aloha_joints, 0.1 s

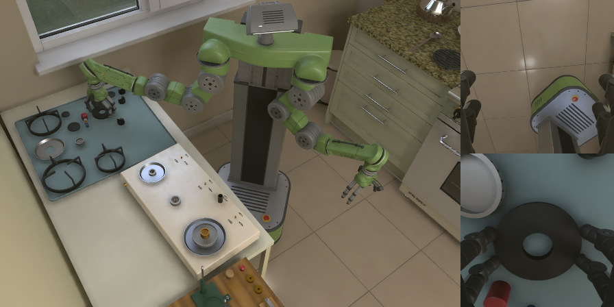R joints 87 31 58 17 130 134 -41, 108 -756 818, 0 0 -100, 11 99 0, 88, tips 18 -51 147, 18 53 146, -18 51 146, -18 -52 146. L joints 65 -35 86 63 61 -149 128, 227 515 750, 0 0 -100, 66 -75 0, 126, tips 18 74 147, 18 -74 147, -18 -74 147, -18 74 147. Torso joints 544. Base. Camera 1433 174 2235, -65 -14 -75, -24 97 3
[1.133, -0.620, 1.503, 1.092, 1.061, -2.603, 2.229, 1.00, 0.018, 0.074, 0.147, 0.018, -0.074, 0.147, -0.018, -0.074, 0.147, -0.018, 0.074, 0.147, 1.521, 0.540, 1.018, 0.293, 2.272, 2.344, -0.709, 0.70, 0.018, -0.051, 0.147, 0.018, 0.053, 0.146, -0.018, 0.051, 0.146, -0.018, -0.052, 0.146, 0.544, 0.000, 0.000, 0.000]

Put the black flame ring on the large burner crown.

[1.133, -0.622, 1.505, 1.094, 1.062, -2.604, 2.230, 1.00, 0.018, 0.074, 0.147, 0.018, -0.074, 0.147, -0.018, -0.074, 0.147, -0.018, 0.074, 0.147, 1.521, 0.541, 1.013, 0.293, 2.272, 2.341, -0.707, 0.18, 0.019, -0.021, 0.143, 0.018, 0.004, 0.136, -0.018, 0.005, 0.136, -0.018, -0.004, 0.136, 0.544, 0.000, 0.000, 0.000]
